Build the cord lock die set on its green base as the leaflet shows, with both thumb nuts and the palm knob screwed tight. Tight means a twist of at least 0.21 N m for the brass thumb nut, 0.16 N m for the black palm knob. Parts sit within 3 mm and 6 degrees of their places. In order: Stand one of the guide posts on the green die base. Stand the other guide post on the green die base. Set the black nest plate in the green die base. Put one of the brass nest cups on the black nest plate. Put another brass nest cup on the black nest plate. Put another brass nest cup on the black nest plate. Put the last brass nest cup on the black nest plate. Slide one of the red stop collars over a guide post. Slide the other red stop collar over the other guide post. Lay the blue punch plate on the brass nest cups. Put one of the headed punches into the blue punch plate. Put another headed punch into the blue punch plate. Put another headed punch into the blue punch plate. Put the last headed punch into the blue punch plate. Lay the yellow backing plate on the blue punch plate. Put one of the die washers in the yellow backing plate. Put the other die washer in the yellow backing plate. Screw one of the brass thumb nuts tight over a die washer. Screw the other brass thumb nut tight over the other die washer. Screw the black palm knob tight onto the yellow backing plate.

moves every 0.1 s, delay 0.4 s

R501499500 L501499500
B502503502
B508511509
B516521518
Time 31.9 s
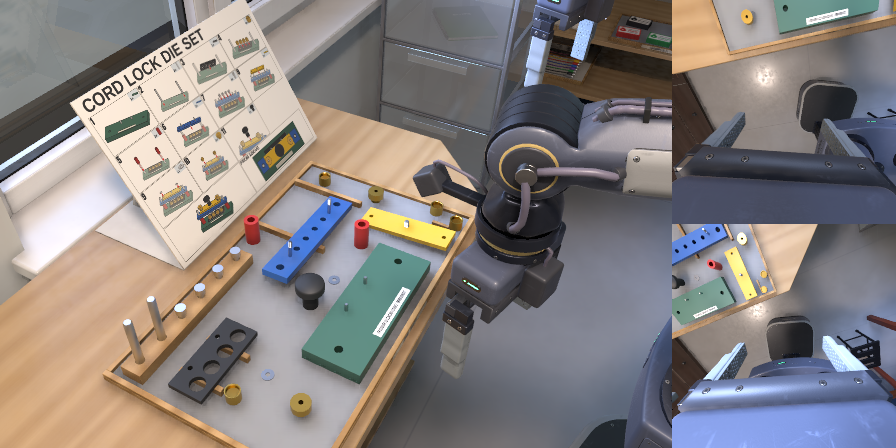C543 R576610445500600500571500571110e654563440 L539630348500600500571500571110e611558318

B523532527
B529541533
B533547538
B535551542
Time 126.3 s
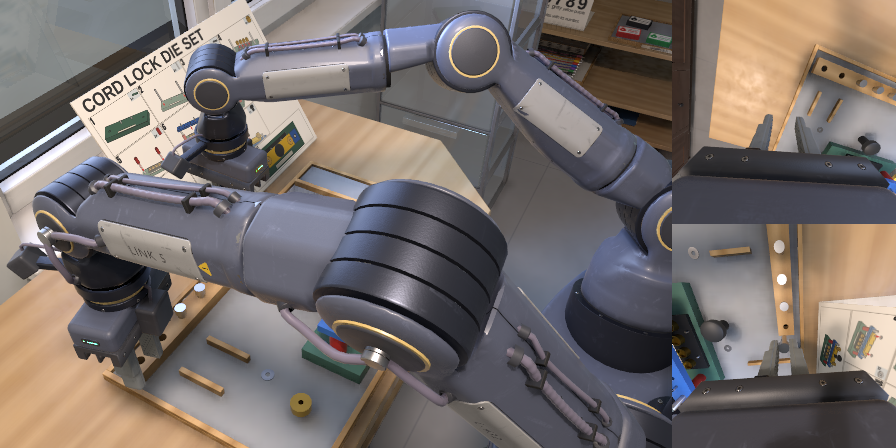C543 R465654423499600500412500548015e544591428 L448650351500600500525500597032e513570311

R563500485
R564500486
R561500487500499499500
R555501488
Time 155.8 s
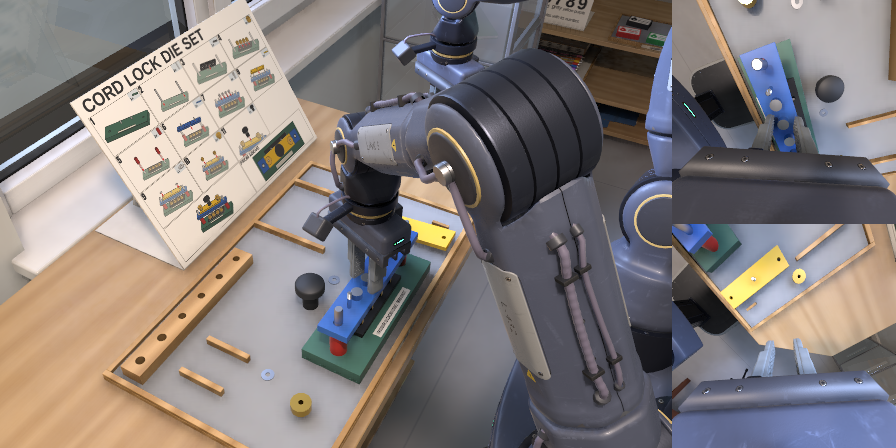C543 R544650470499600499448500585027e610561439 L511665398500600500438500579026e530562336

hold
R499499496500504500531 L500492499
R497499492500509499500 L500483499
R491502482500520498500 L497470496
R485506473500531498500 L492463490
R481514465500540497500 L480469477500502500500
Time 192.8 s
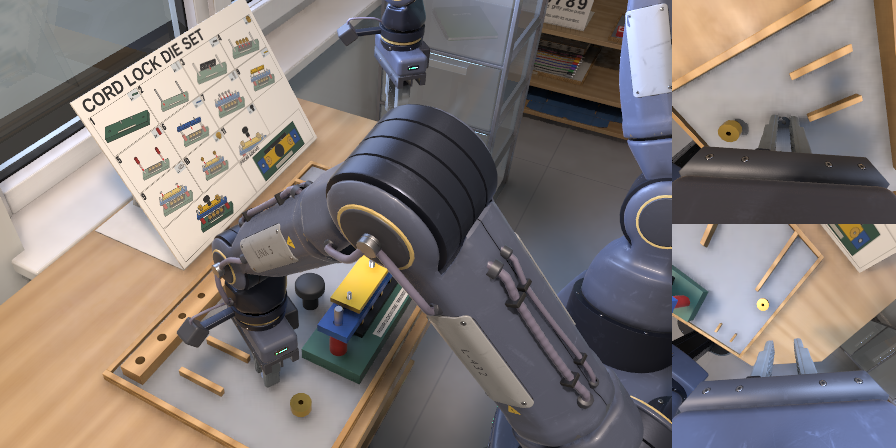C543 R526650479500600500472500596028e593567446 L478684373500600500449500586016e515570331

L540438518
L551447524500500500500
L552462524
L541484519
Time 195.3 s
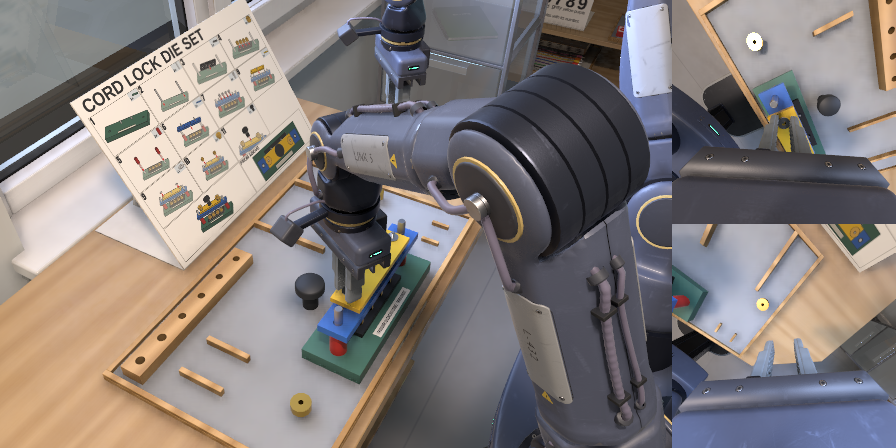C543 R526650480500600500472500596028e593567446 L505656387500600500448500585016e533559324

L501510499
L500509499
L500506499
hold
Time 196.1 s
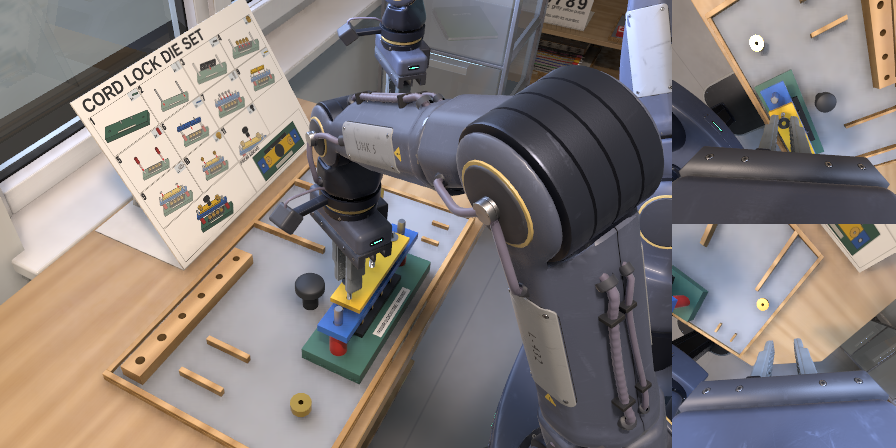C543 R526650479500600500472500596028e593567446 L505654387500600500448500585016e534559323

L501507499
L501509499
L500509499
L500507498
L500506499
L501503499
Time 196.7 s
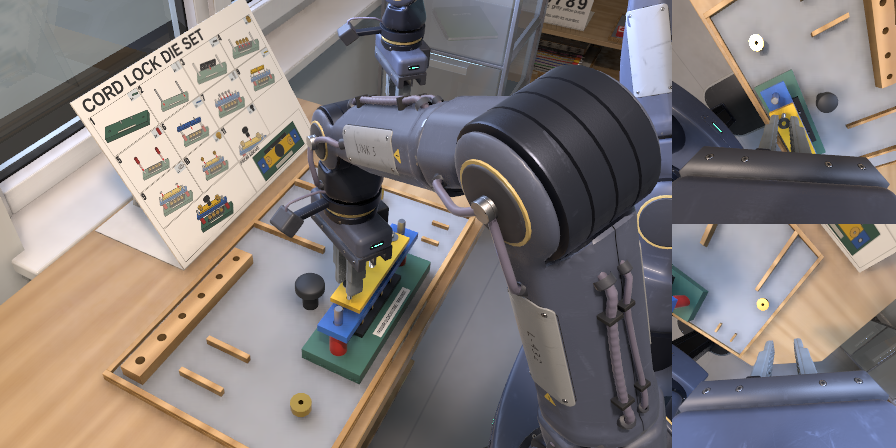C543 R526650479500600500472500596028e593567446 L505656387500600500449500586016e533559324

hold
hold
L501501499
L501502499
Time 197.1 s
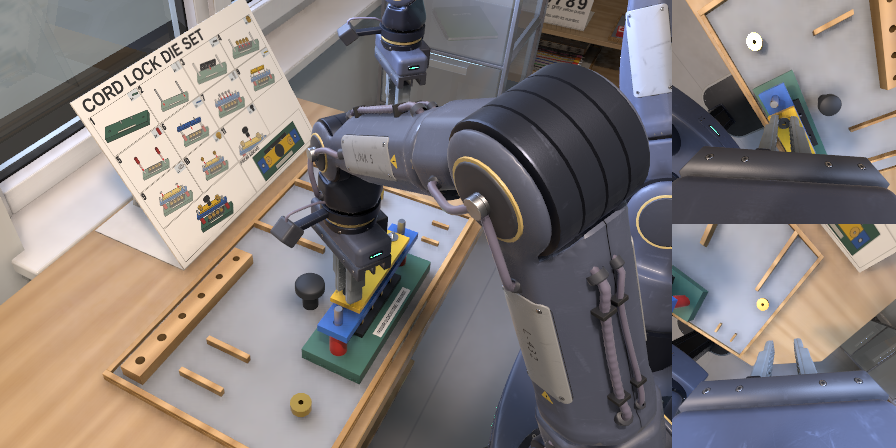C543 R526650479500600500472500596028e593567446 L505659387500600500449500586016e533560325

L501503499
L500503500500500500515
L500502500500500500512
hold
L501499499
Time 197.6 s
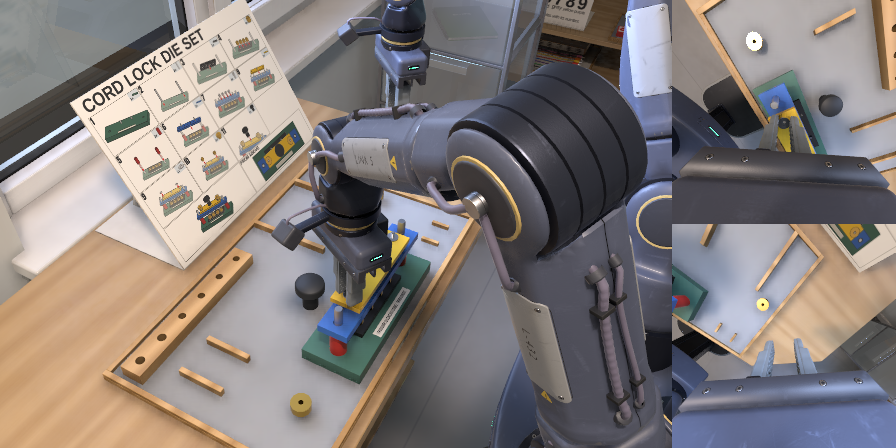C543 R526650479500600500472500596028e593567446 L505659387500600500449500586016e533560326

hold
hold
hold
hold
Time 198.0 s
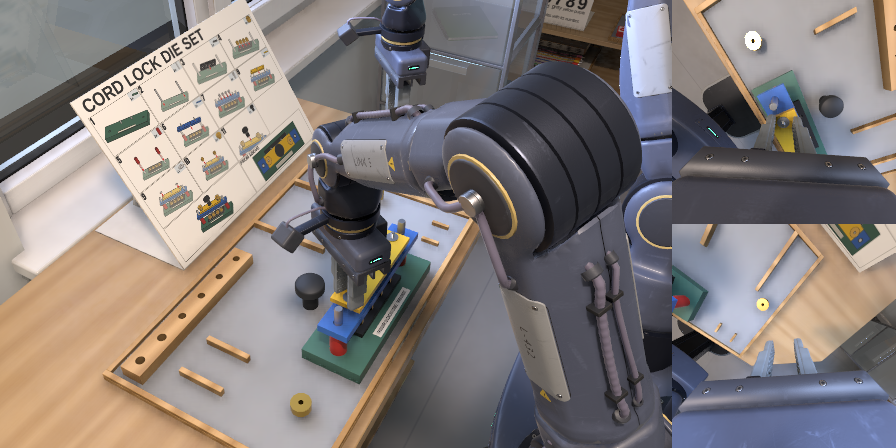C543 R526650480500600500472500596028e593567446 L505660387500600500449500586031e532560326

hold
L501493499
L500486499500500500513
L499480497
L497480493500497500500
L491488481500492500500
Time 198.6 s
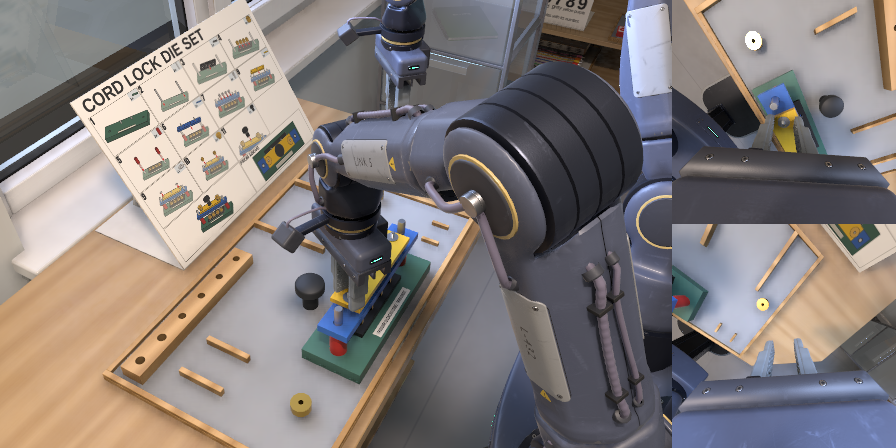C543 R526650480500600500472500596028e593567446 L505659387500600500449500586028e533560326

L483498468500487500500
L477511457500483500500
L473521452500480500500
L476532456500482500500
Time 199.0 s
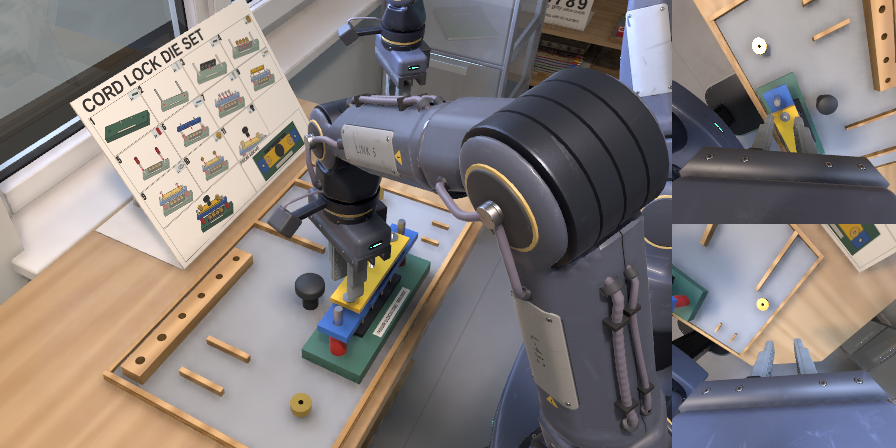C543 R526650480500600500472500596028e593567446 L503652383500600500444500583041e535558320

L482537467500487500500
L489537479500492501500
L496530491500496501500
L500520498
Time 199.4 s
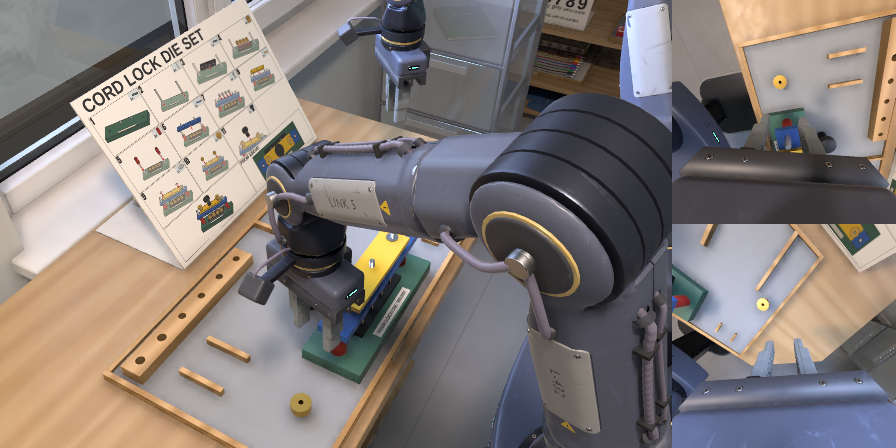C543 R526650479500600500472500596028e593567446 L493661365500600500425500566041e534559314

L501510500
L501503500
L501500499
hold
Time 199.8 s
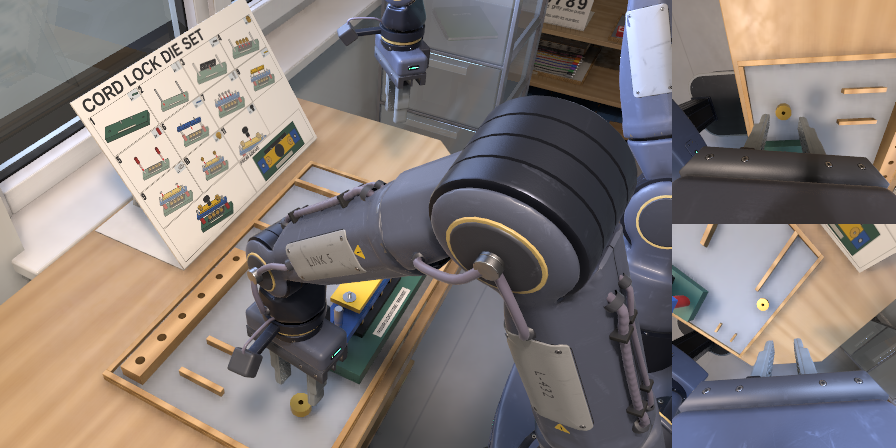C543 R526650479500600500472500596028e593567446 L490674360500600500420500560041e528561318

hold
L501502499
L501506499e494503501
L500512499
L500515499
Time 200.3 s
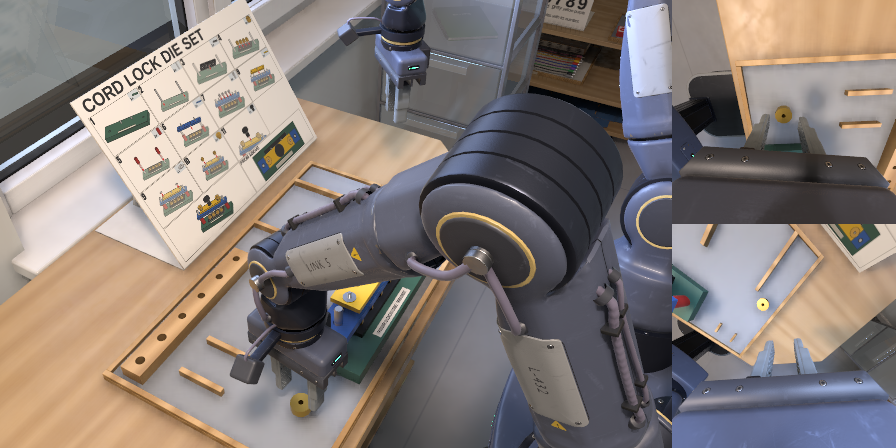C543 R526650479500600500472500596028e593567446 L490675360500600500420500560041e528561319

L501513499
L501508499
hold
L500500500
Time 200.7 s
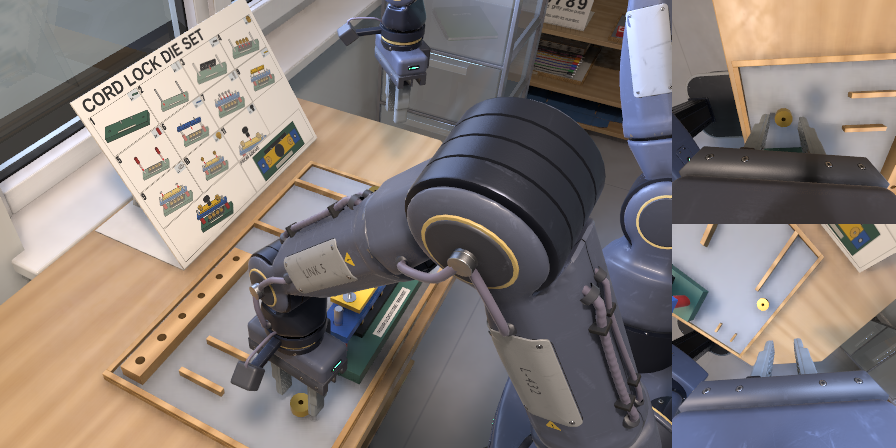C543 R526650479500600500472500596028e593567446 L490679360500600500420500560041e525562320

L500500500500500500460
hold
hold
L501499499
hold
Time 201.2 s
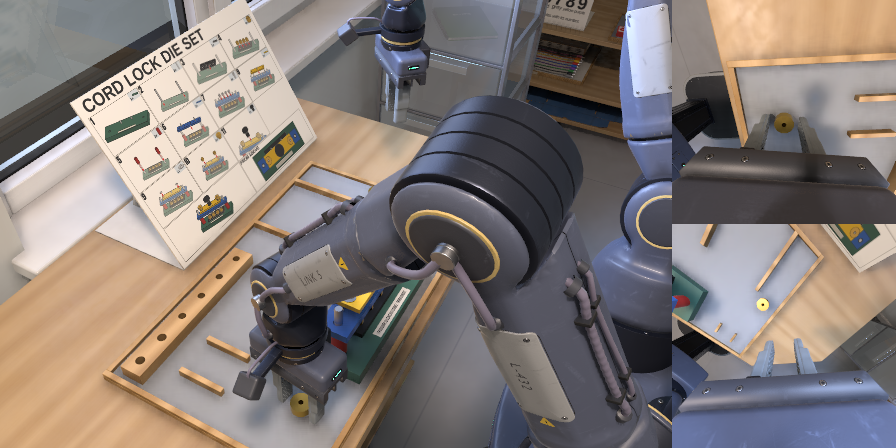C543 R526650479500600500472500596028e593567446 L490682360500600500420500560041e524563322

hold
hold
hold
L501494500
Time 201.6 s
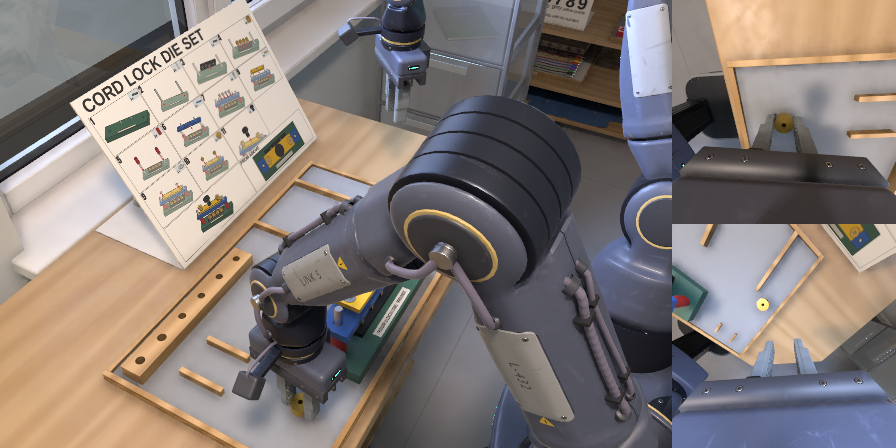C543 R526650479500600500472500596028e593567446 L490682359500600500420500560027e524563322

L501487500
L502471502500498500500
L504456505500494500500
L509445514500483500500
L515442525500471500500
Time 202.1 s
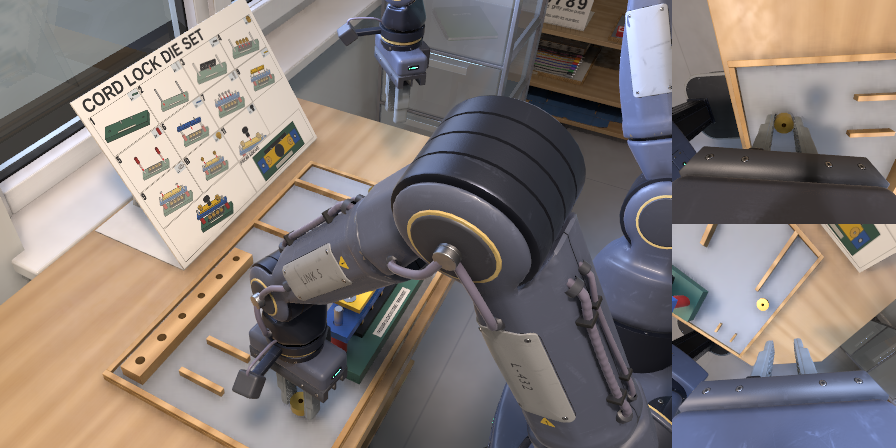C543 R526650479500600500472500596028e593567446 L490679360500600500420500560027e525562320

L521447535500460500500
L524457540500454500500
L525472541500452499500
L523488537500456499500
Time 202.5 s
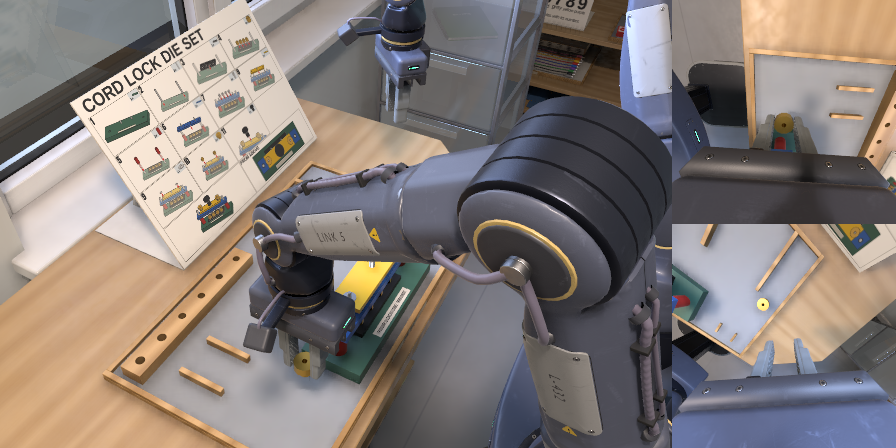C543 R526650479500600500472500596028e593567446 L493658366499600500408499538027e536558314

L517503526500468500500
L510510516501481500500e514499525
L504511506501491500500e515499521
L502508501e509499513
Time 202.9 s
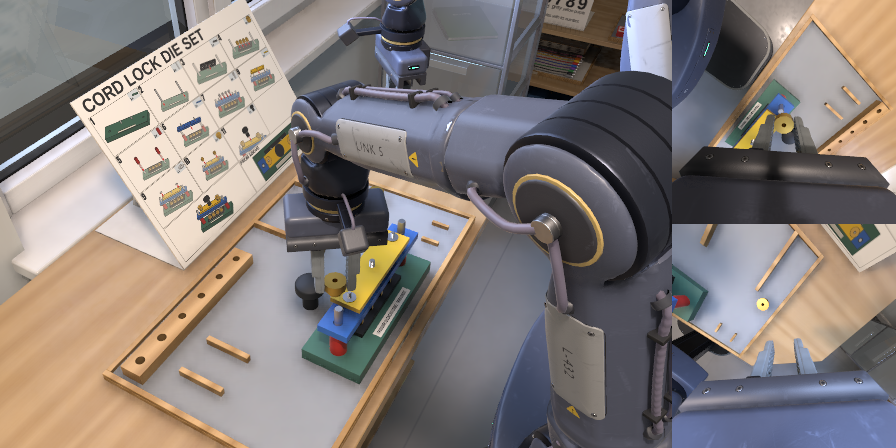C543 R526650480500600500472500596028e593567446 L503645382500600500403500474027e540557320

L500505498
hold
hold
hold
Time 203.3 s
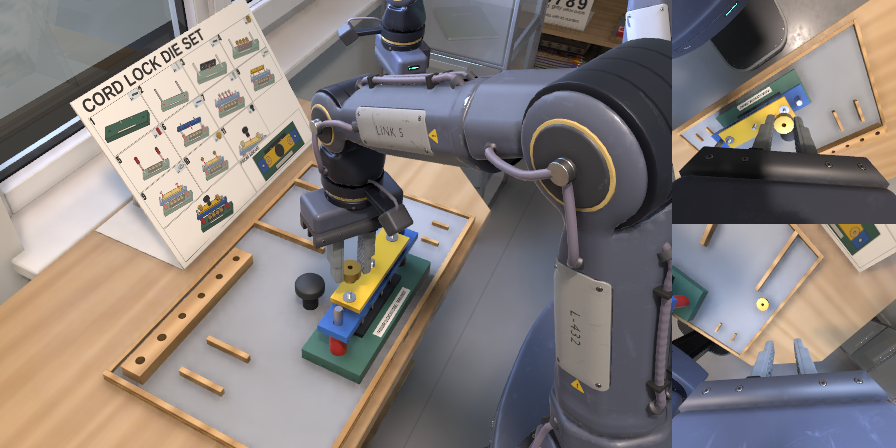C543 R526650480500600500472500596028e593566446 L506650387500600500410500457027e545556328

L501503499
L501508499e502501508
L501510499e504502510
L500509500e504502510
L500507499e503501508
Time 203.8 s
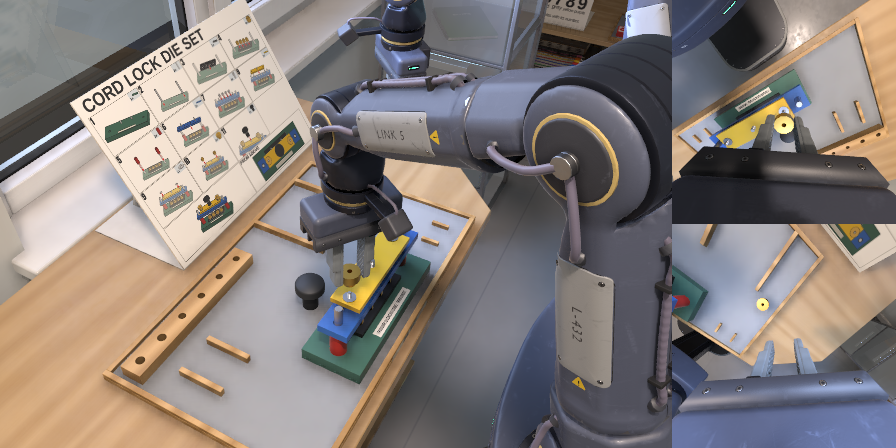C543 R526650479500600500472500596028e593566446 L505651387500600500410500457027e545556329

L500505499e503500507
L501504499e503501506
L501503499e503501506
hold
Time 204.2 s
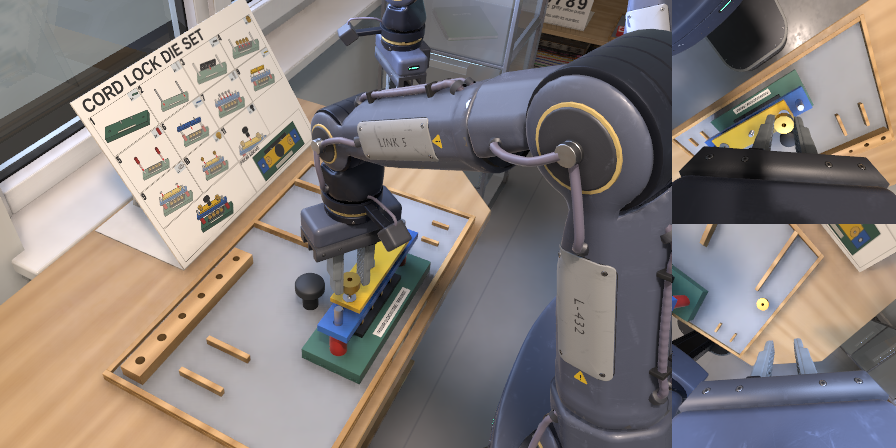C543 R526650480500600500472500596028e593567446 L505655387500600500410500457027e546557332

hold
hold
L500500499500514500500
L500500499500529500500
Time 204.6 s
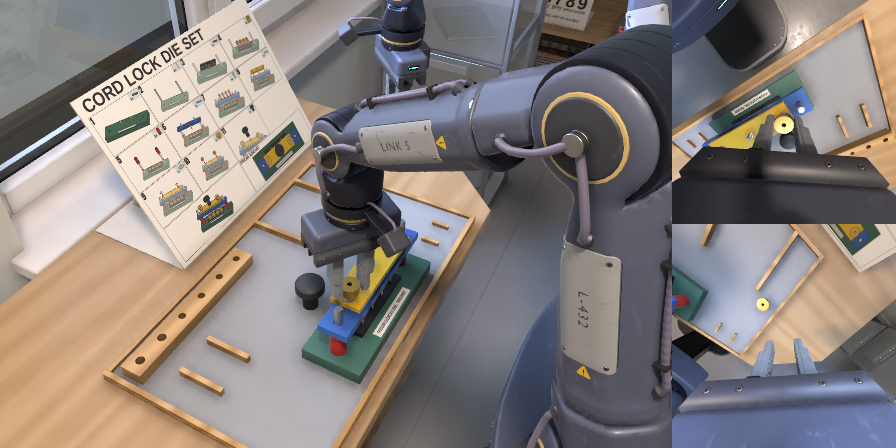C543 R526650480500600500472500596028e593566446 L505656387500600500410500457027e548557334

L500500499500544500500
L501500499500554500500
L501500499500559500500
L501500499500560500500
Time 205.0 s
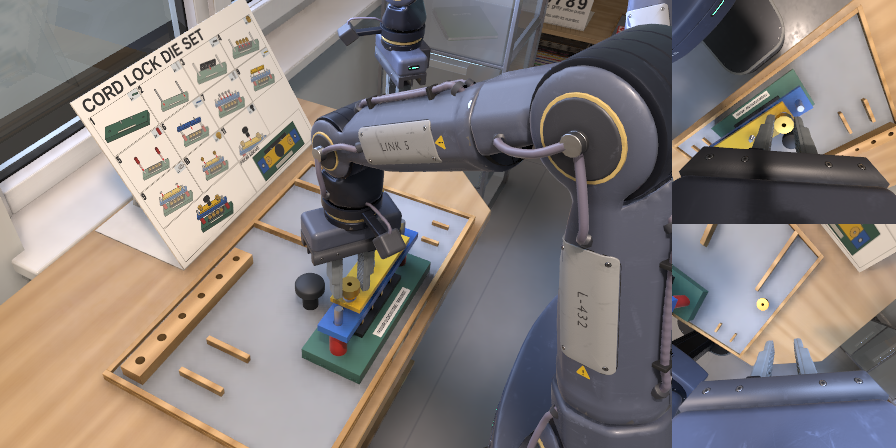C543 R526650480500600500472500596028e593567446 L505656387500600500403500477027e546557333

L501500499500561500500
L501500499500561500500
L501500499499561500500
L501500499499562500500
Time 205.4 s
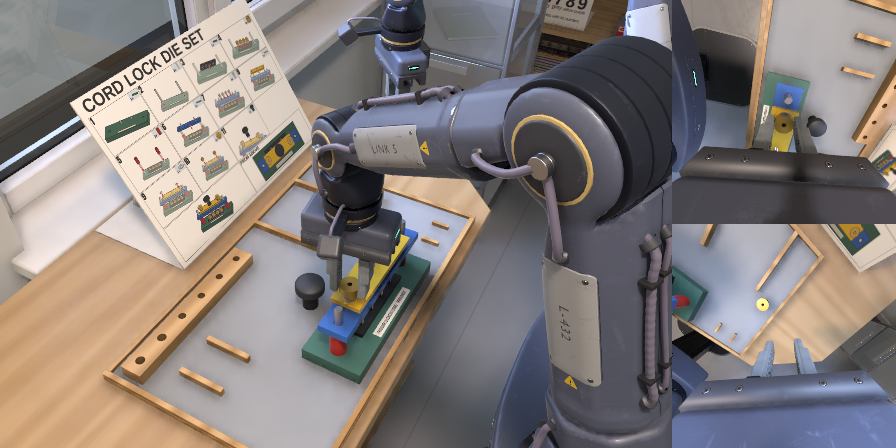C543 R526650479500600500472500596028e593567446 L505656387500600500417500556027e541557329

L501500499499560500500
L501500499499562500500
L501500499499560500500
L501500499499560500500
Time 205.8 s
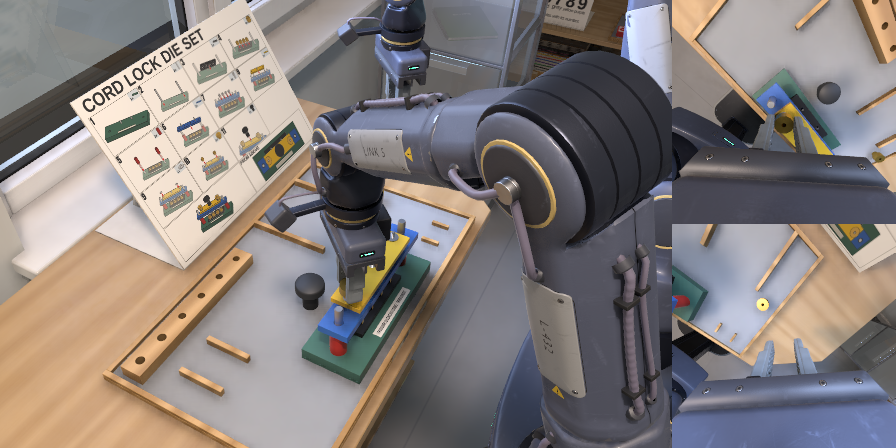C543 R526650480500600500472500596028e593567446 L505656387500600500491500600027e536558326

L500500499500561500500
L500500499500561500500
L500500499499560500500
L500500499500561500500
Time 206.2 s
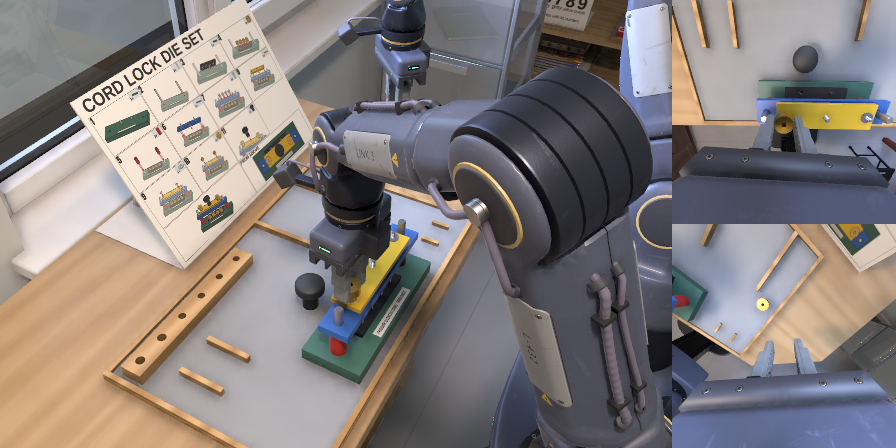C543 R526650480500600500472500596028e593566446 L505656387500600500572500569027e532560323

L500500498500561500500
L500500498500561501500
L500500499500562501500
L500500499500562500500
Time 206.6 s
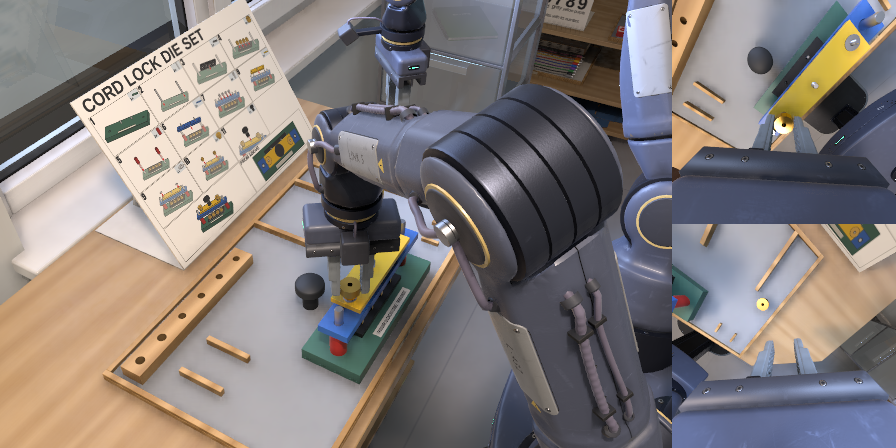C543 R526650480500600500472500596028e593566446 L505656387500600500599500488027e527561321

L500500499500561500500
L500500499500560501500
L501500499500561501500
L500500499500561500500
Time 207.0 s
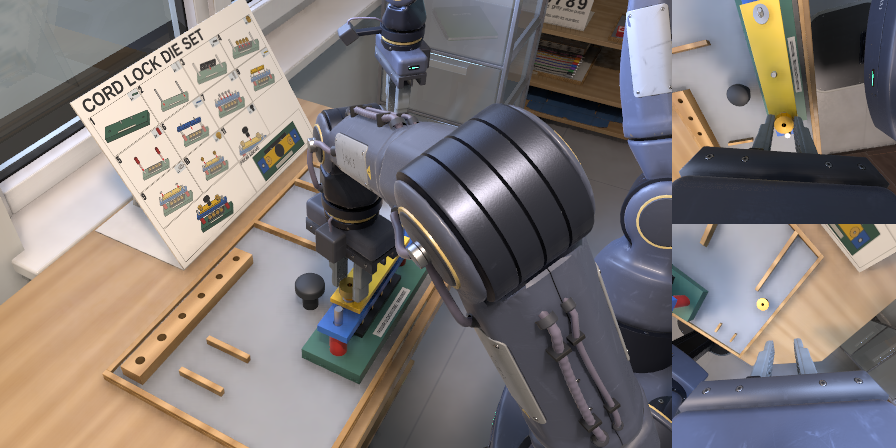C543 R526650480500600500472500596028e593567446 L505656387500600500552500415027e523563318

L500500499500560500500
L501500499500558500500
L501500499500550500500
L501500500500537500500
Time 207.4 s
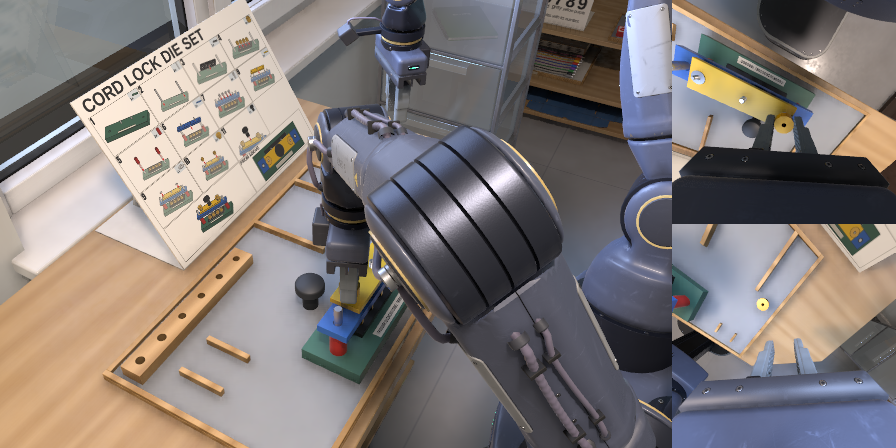C543 R526650479500600500472500596028e593567446 L505656387500600500466500406027e519566316

L501500500500521500500
hold
L501500500500501500500
hold
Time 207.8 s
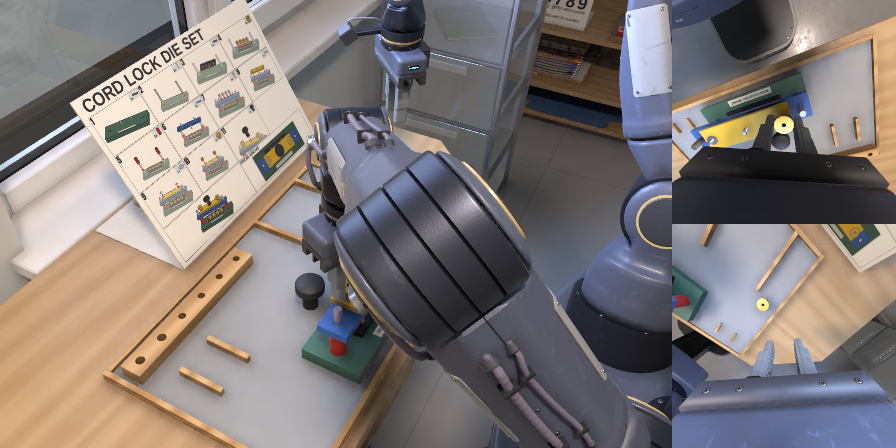C543 R526650479500600500472500596028e593566446 L505657386500600500413500451027e515568314

hold
L501501500500500500514
L501501500500500500508
hold
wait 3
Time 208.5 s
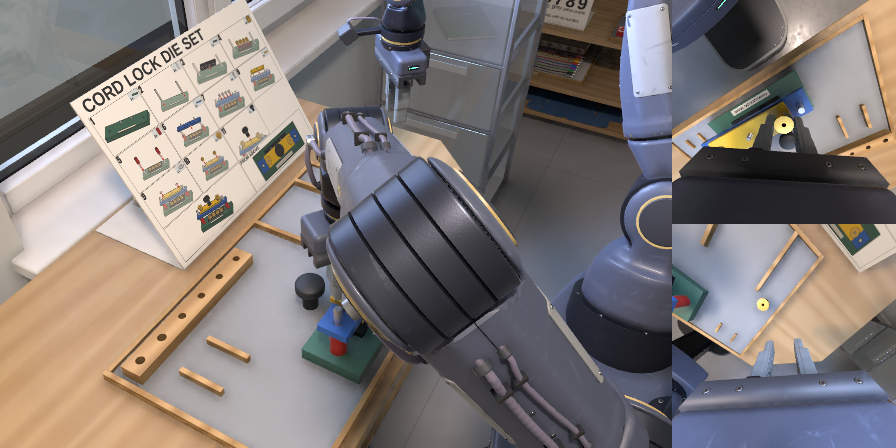C543 R526650479500600500472500596028e593566446 L505657386500600500410500457027e514569314

L501499499500498500500
L500499499500487500500
L500499499500473500500
L501499499500458500500
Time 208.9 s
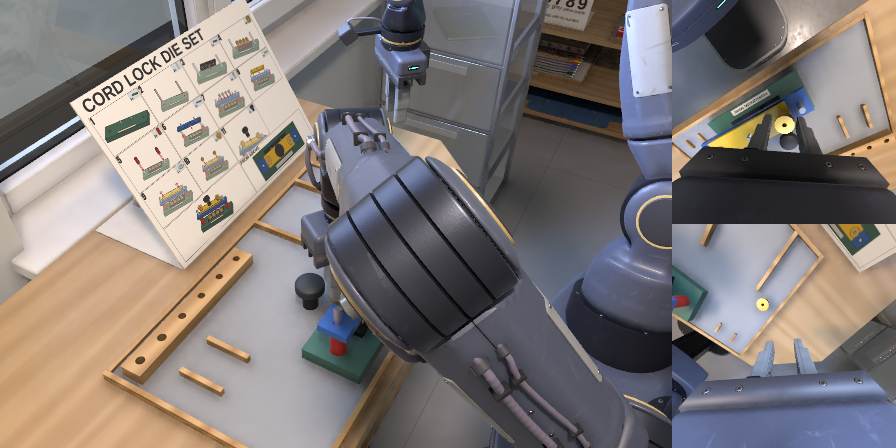C543 R526650480500600500472500596028e593567446 L505657387500600500410500457035e514569315

L501499499500447501500
L501499499500442501500
L500499499500441500500
L500499499500441500500
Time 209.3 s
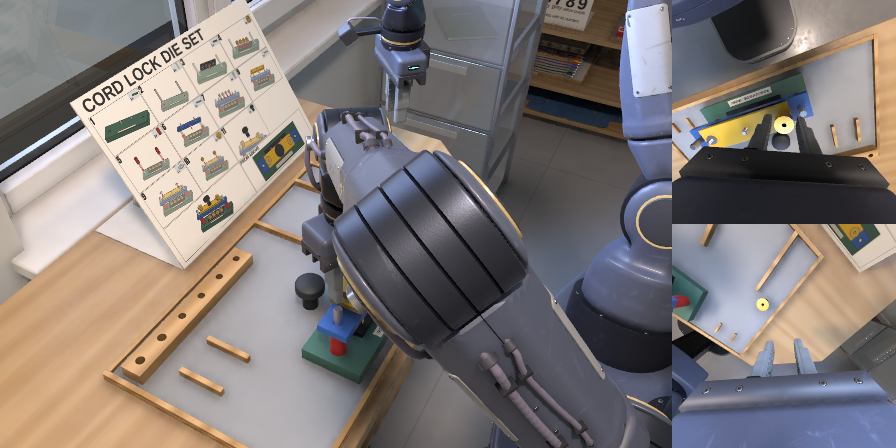C543 R526650479500600500472500596028e593566446 L505657387500600500431500427035e516567315

L500499499500442500500
L501499499500441500500
L501500499500442501500
L501500500500441501500
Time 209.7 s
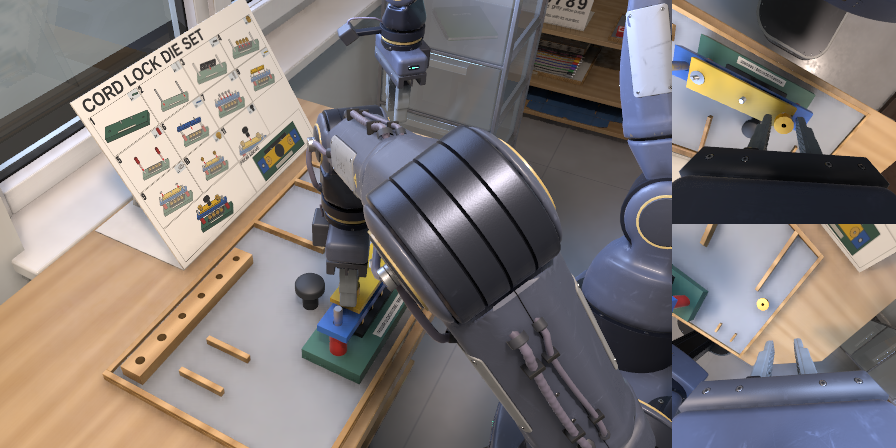C543 R526650479500600500472500596028e593566446 L505657387500600500509500400035e521565317

L501499500501441500500
L500499499501440500500
L500499499500441500500
L500499499500442500500
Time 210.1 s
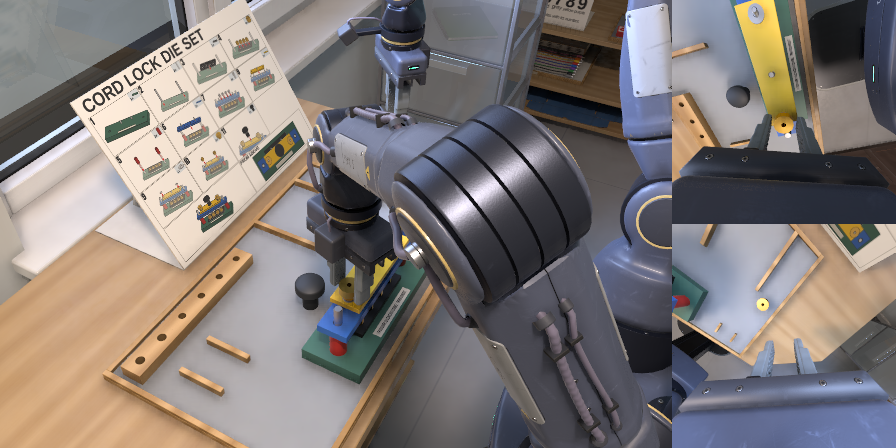C543 R526650479500600500472500596028e593566446 L506657387499600500581500442035e525562320

L501500499500442500500
L501500499500442500500
L501499499500441500500
L501499499500441500500
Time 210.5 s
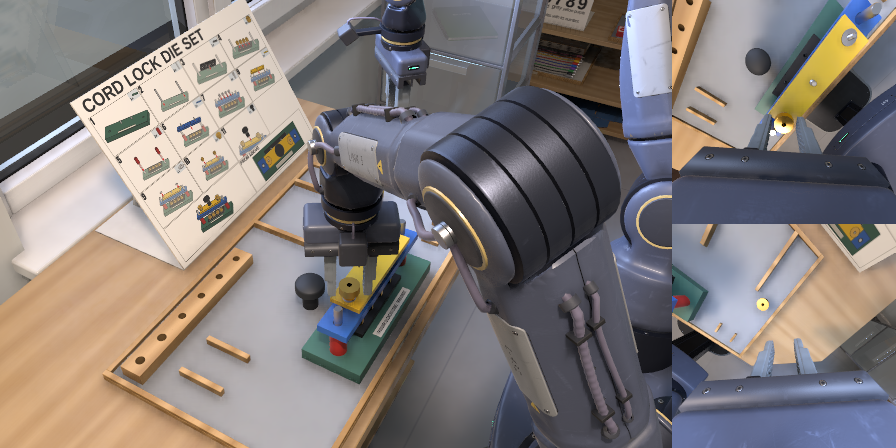C543 R526650480500600500472500596028e593567446 L505657387500600500597500526035e529561322

L500499499500442500500
L500499499501442500500
L501500499501441501500
L501500499500442500500
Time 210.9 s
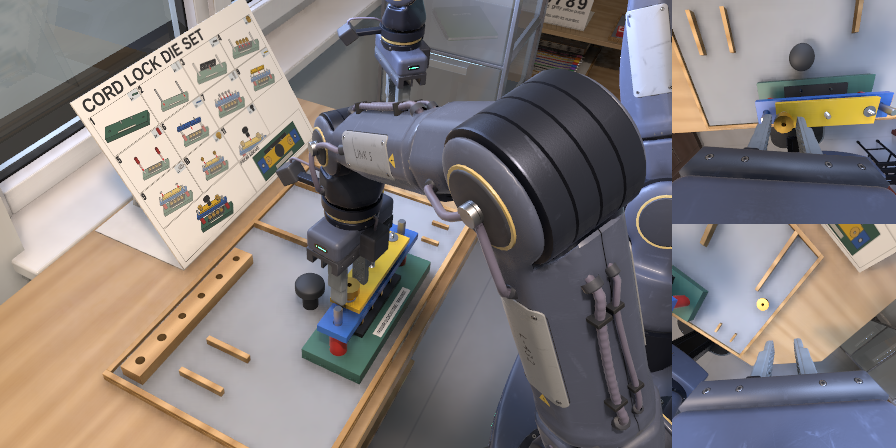C543 R526650479500600500472500596028e593567446 L505657387500600500544500590035e533559324

L501499500500441500500
L500499500500441500500
L501499499500441500500
L501499499500442500500
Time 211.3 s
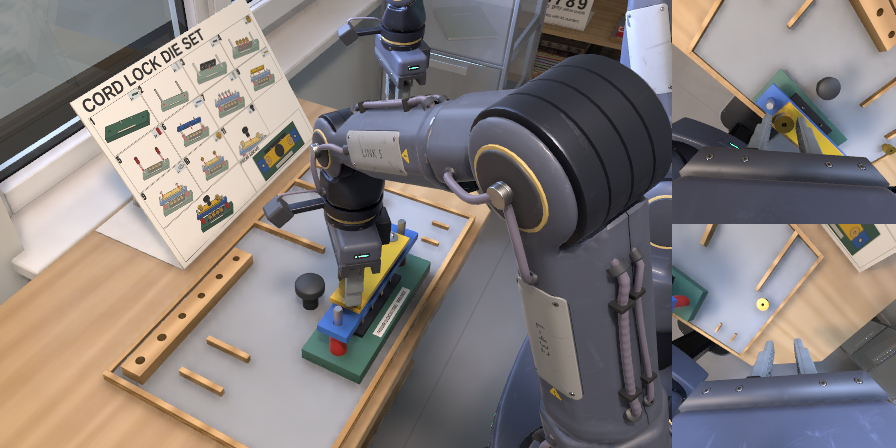C543 R526650479500600500472500596028e593567446 L505657387500600500461500592035e537558327

L501499499500443501500
L500500499500453501500
L500500499501464500493
L500500499501480500500
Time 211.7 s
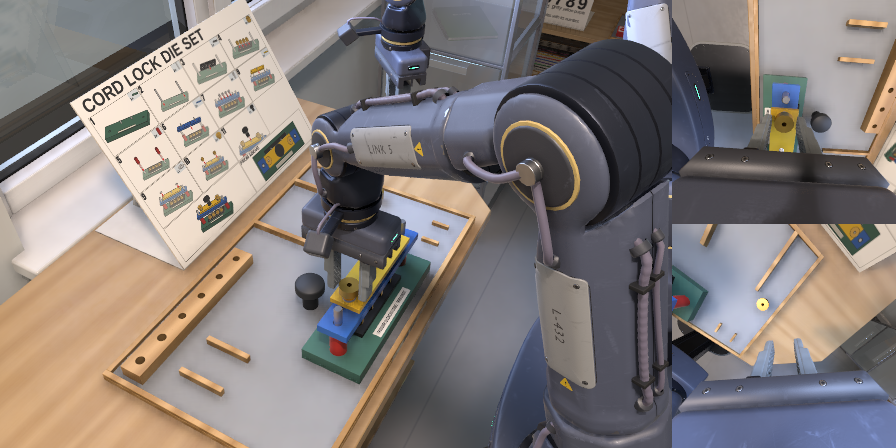C543 R526650480500600500472500596028e593567446 L505656387500600500404500529035e542557330

L501499499500493500493
hold
L501499499500500500493
hold
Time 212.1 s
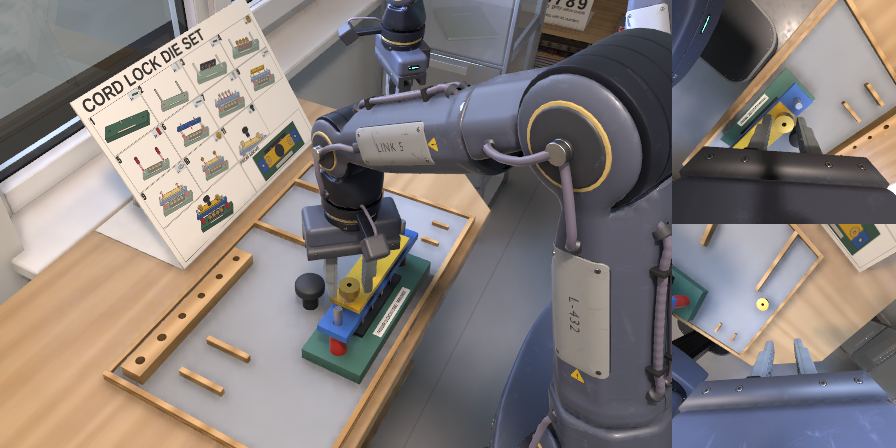C543 R526650480500600500472500596028e593567446 L505657387500600500403500476035e545557333

L501499499500503500493
L501499499500514500500
L500499499500527500500
L500499499500542500500
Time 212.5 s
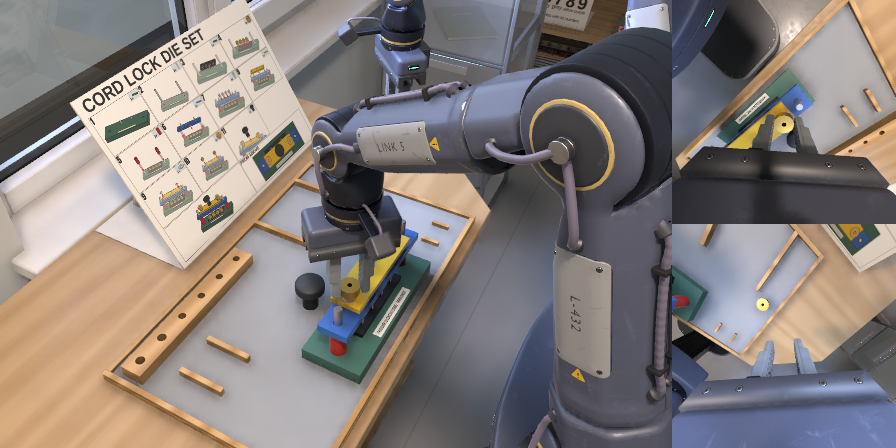C543 R526650480500600500472500596028e593567446 L505657387500600500403500475027e546557333

L501500499500553500500
L501500499500556500500
L501500499500559500500
L501500499500558500500
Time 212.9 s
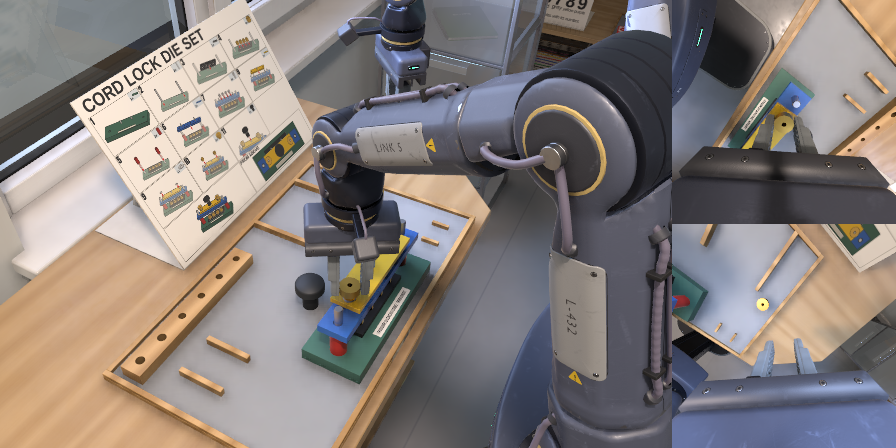C543 R526650480500600500472500596028e593567446 L505657387500600500401500513027e543557331

L501500499500559500500
L500500499500559499500
L500500499500559499500
L501500499500558500500
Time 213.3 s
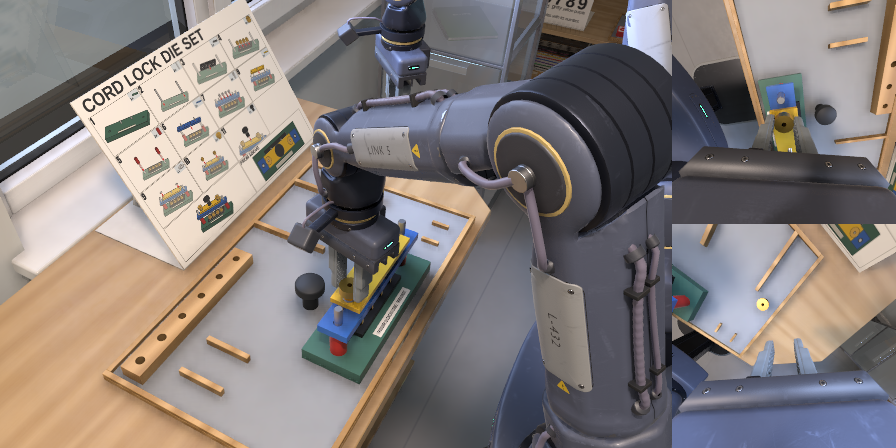C543 R526650480500600500472500596028e593566446 L505657387499600500444500583027e538558327

L501500499500558500500
L501500499500558500500
L501500499500558500500
L501500499500559500500
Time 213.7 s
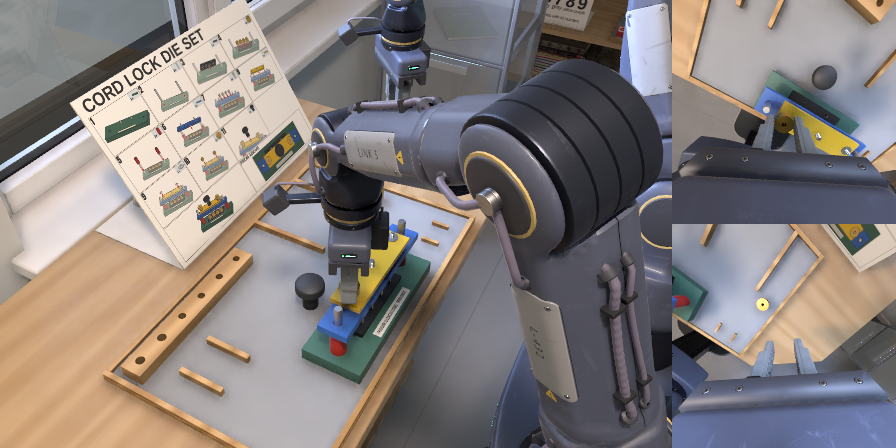C543 R526650480500600500472500596028e593567446 L505657387500600500527500596027e534559324

L501500499499559500500
L501500500499559500500
L501500500500558500500
L501500500500559500500
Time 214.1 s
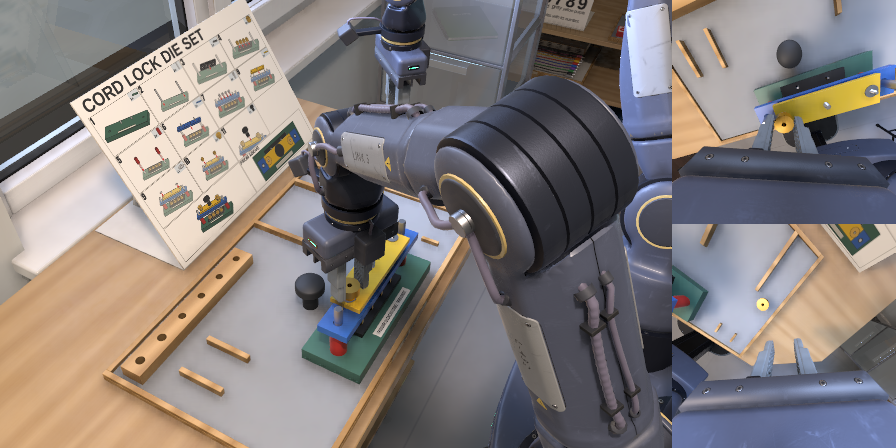C543 R526650479500600500472500596028e593567446 L505657387500600500590500543027e529560322

L501500499500560500500
L501500499500559500500
L501500499500559500500
L501500499500559500500
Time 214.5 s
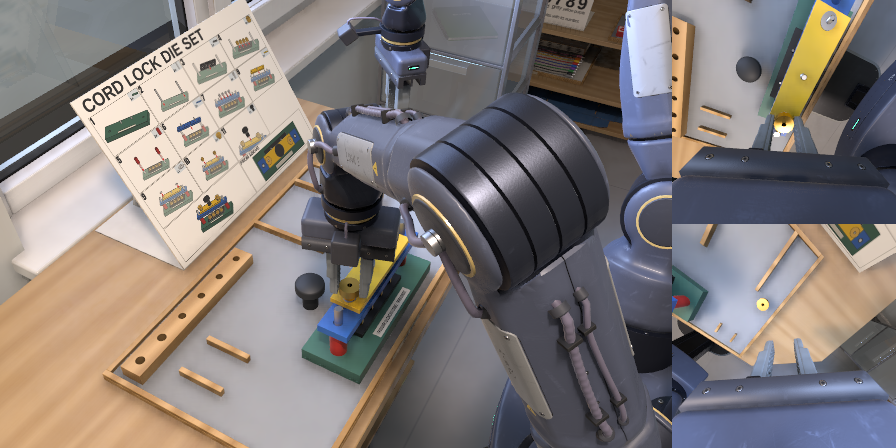C543 R526650479500600500472500596028e593566446 L505657387500600500591500460027e525562320

L501500499500560499500
L501500499500558499500
L500500499500558500500
L501500499500559500500e491505498
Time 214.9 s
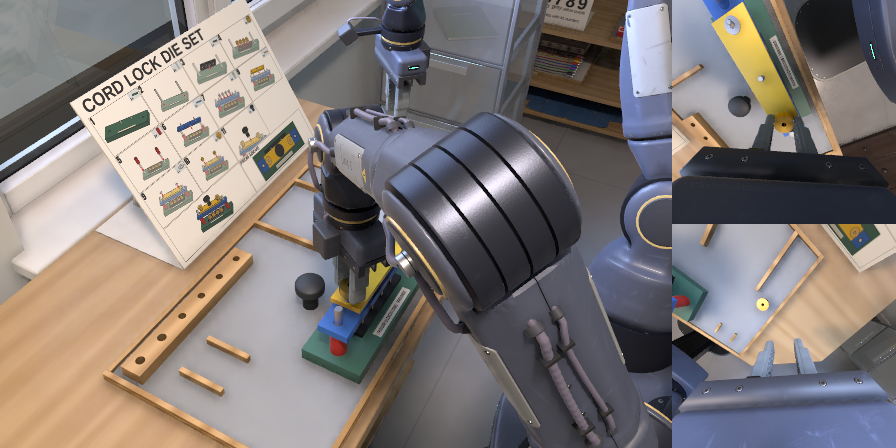C543 R526650479500600500472500596028e593566446 L505657387499600500528500404027e521564317

L500500499500556500500
L500500499500548500500
L501500499500536500500
L501500499500520500500
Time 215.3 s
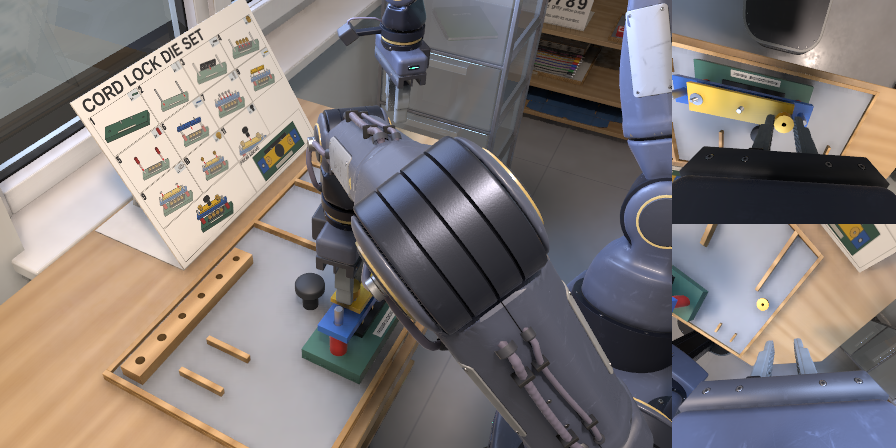C543 R526650479500600500472500596028e593566446 L505657387500600500446500416027e517567316

L501500499500508500500
hold
hold
L500500499500500500514
